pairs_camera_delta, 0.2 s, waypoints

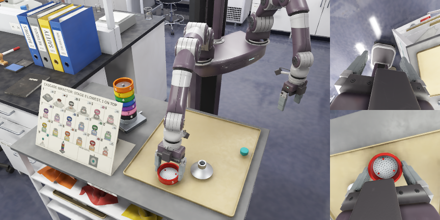R 16 241 1058, -8 89 44, -88 -27 39, 90. L 568 -28 1240, 4 78 62, -87 33 -36, 94. Base. Camera 877, -4 -78 -62

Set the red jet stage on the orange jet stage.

R: position x=+0 y=-6 z=-6 rotation rx=-0.1 ry=-0.1 rz=+0.0 grip=-9 | L: position x=+0 y=+0 z=+0 rotation rx=-0.1 ry=+0.0 rz=+0.0 | base forward=+0 left=+0 turn_left=+0.0
